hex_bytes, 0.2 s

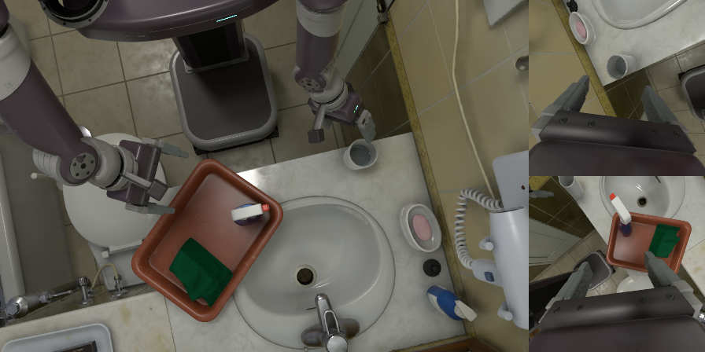R -173 745 50, 43 90 -8, -23 2 -97, 94. L 177 875 174, 42 85 -31, -76 52 39, 94. Camera 1078, -1 100 8, 100 1 0

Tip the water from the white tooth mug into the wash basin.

7FE8017FF80080080000084884088E8D77BF4E3000
